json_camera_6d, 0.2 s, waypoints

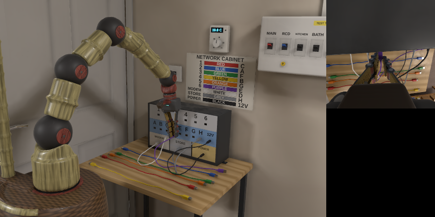R 54 123 1660, 11 96 25, 81 5 -59, 13. Camera 678, 1 -97 -25
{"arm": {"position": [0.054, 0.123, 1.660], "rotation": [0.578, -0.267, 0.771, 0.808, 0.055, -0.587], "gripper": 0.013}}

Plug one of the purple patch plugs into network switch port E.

{"arm": {"position": [0.055, 0.125, 1.662], "rotation": [0.576, -0.271, 0.771, 0.809, 0.054, -0.585], "gripper": 0.000}}
